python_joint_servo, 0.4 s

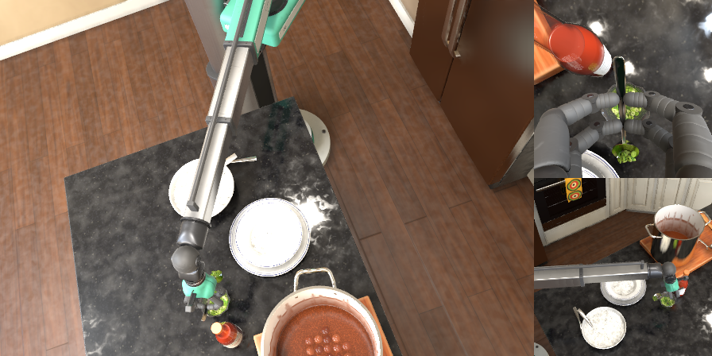R joints 74 250 279 3 -74 86, 367 -1029 122, 13 -25 -96, -94 -35 -3, 4, tips 18 -11 130, 18 9 130, -18 8 131, -18 -9 131. Torso joints 942. Camera 840 -1079 1526, -32 31 -90, 88 46 -15
arm.servo_j([1.284, 0.250, 0.279, 0.052, -1.294, 1.500])
arm.gripper.move(0.004)
arm.move_thumb(0.018, -0.011, 0.130)
arm.move_index(0.018, 0.009, 0.130)
arm.move_middle(-0.018, 0.008, 0.131)
arm.move_ring(-0.018, -0.009, 0.131)
torso.move(0.942)

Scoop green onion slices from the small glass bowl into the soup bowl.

arm.servo_j([1.229, 0.223, 0.252, 0.083, -1.299, 1.386])
arm.gripper.move(0.000)
arm.move_thumb(0.018, -0.007, 0.127)
arm.move_index(0.018, 0.002, 0.126)
arm.move_middle(-0.018, 0.001, 0.126)
arm.move_ring(-0.018, -0.003, 0.128)
